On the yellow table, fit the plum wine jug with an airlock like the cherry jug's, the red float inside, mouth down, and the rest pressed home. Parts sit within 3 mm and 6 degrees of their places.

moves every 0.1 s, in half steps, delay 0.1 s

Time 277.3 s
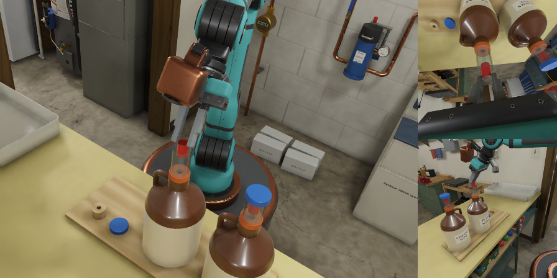C537 R505614395479579442594499465020

hold
R500500503
hold
hold
hold
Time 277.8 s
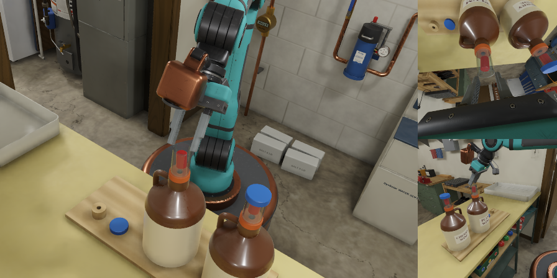C537 R505615395479579442594499465034

hold
hold
hold
hold
hold
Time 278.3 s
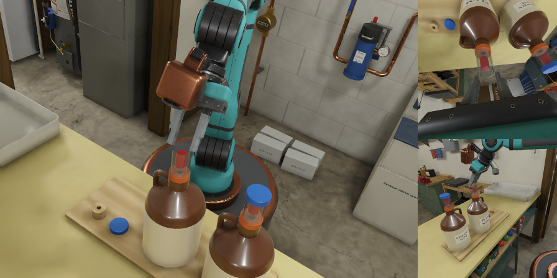C537 R505615395479579442594499465034

hold
hold
hold
R504490518500498500532
R506484540499496501500
R499494572499486501500
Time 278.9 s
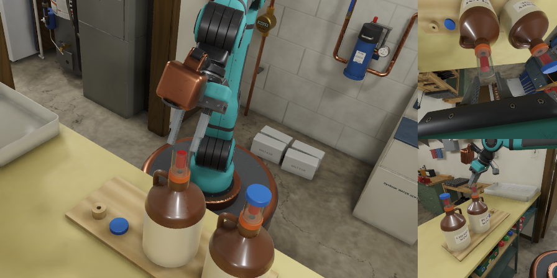C537 R505615395479579442594500465043

R488512598499474501500
R470544602499462501500
R457566592499454501500
R447588571499450501500
R440600550497448500500
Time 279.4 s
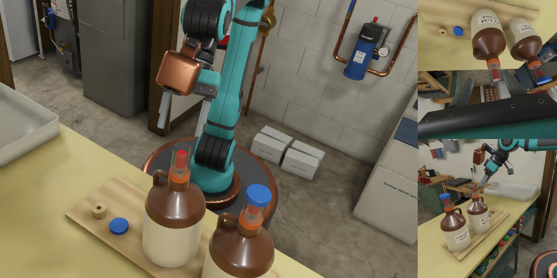C537 R502619411489578439598500482066

R434608533497448500500
R431614519497448500500
R429620509499448501500
R428622502500448500500
R425624494500448500500
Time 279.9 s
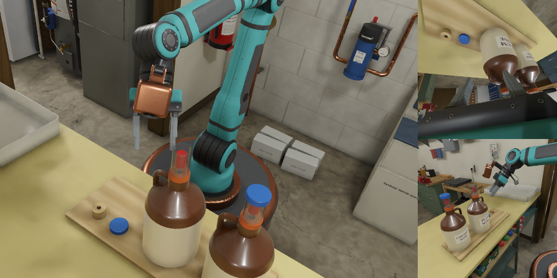C537 R490640417511577438599500517066

R424626490499448499500
R425624485497450500500
R429622481497452500500
R440614478497458500500
R454602475500464500500
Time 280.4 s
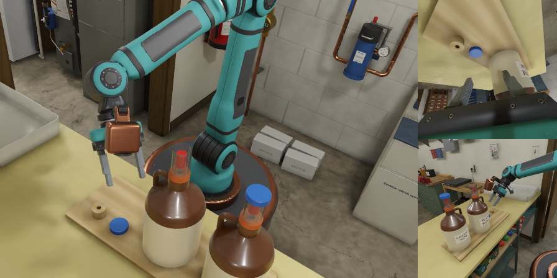C537 R475665415531577444587500549066

R476578476500476500500
R493554479
R503530486500494500500
hold
hold
